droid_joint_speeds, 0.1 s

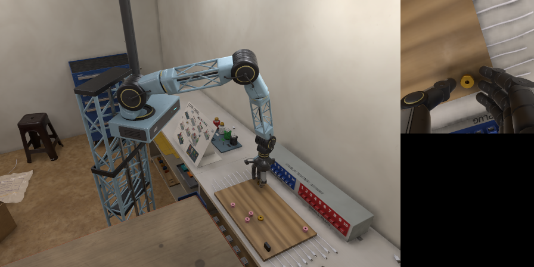R joints -13 71 13 96 -43 18 -52, 637 256 53, -1 0 -100, -36 93 0, 41, tips 0 -33 176, 30 31 178, 0 31 178, -30 30 178. Torso joints 797. Base. Camera 759 -1016 1156, -30 79 -53, 94 34 -2

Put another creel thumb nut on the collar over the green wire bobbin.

[-0.01, 0.04, -0.02, -0.03, 0.00, -0.02, 0.01, 0.73, 0.000, 0.000, 0.000, 0.000, 0.000, 0.000, 0.000, 0.000, 0.000, 0.000, 0.000, 0.000, 0.000, 0.000, 0.000, 0.00]
